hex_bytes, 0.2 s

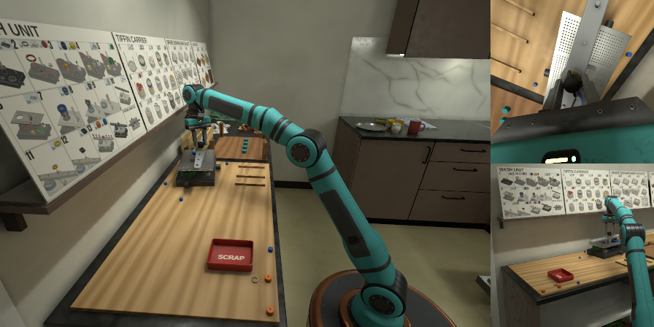R -202 404 1100, 9 99 -12, -82 0 -57, 35. Camera 579, 1 42 91, 100 -2 0

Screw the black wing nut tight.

7FF7F880180A80E800D18
